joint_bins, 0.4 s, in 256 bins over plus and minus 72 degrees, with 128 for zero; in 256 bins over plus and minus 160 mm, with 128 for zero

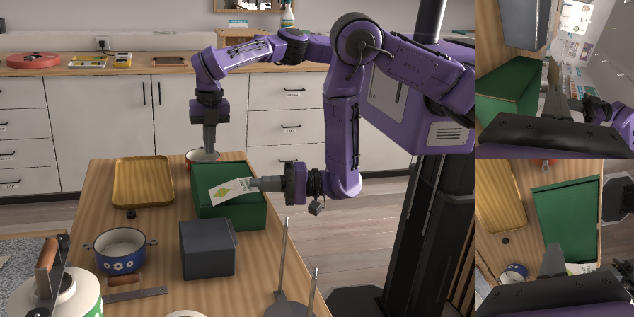R joints 98 -6 77 40 -40 -106 -14, 608 31 181, 0 0 -100, -100 -4 0, 0. L joints 120 -8 9 129 -138 -118 127, 511 149 132, 98 -17 -6, 6 0 100, 0. Torso joints 747. Base. Camera 704 1001 603, -16 -89 -42, -99 16 3

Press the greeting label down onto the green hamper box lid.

128 128 128 128 128 128 128 13 127 128 151 118 134 145 102 3 128 128 128 128
